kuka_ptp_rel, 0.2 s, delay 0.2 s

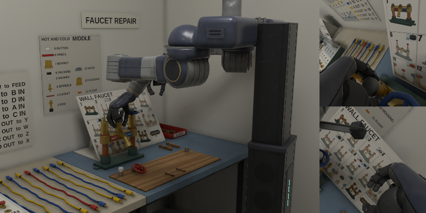R joints 76 96 -88 109 75 -59 37, 491 -304 1091, 0 0 -100, 100 4 0, 30, tips 15 24 124, 24 69 125, 7 69 125, -10 40 66, -22 39 60. L joints -19 85 -99 51 59 -98 119, 541 -81 987, 0 0 -100, -67 -74 0, 25, tips 15 -26 125, 24 -66 126, 6 -67 126, -10 -40 66, -22 -39 60. Torso joints 648. Base. Camera -394 1159 1380, 50 -84 -20, -86 -51 0

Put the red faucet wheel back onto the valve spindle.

R: PTP_REL {A1 -0.16, A2 0.04, A3 -0.02, A4 0.00, A5 -0.08, A6 -0.05, A7 0.17}
L: PTP_REL {A1 6.25, A2 1.04, A3 -1.77, A4 10.69, A5 -2.87, A6 7.48, A7 -8.83}
L: GRIP(7.4)
L: SET_thumb({thumb_x 1.6, thumb_y -12.2, thumb_z -5.1})
L: SET_index({index_x -1.4, index_y 9.1, index_z -2.8})
L: SET_middle({middle_x -0.2, middle_y 7.9, middle_z -3.0})
L: SET_ring({ring_x 0.0, ring_y 0.0, ring_z -2.5})
L: SET_little({little_x 0.6, little_y -0.5, little_z -1.6})
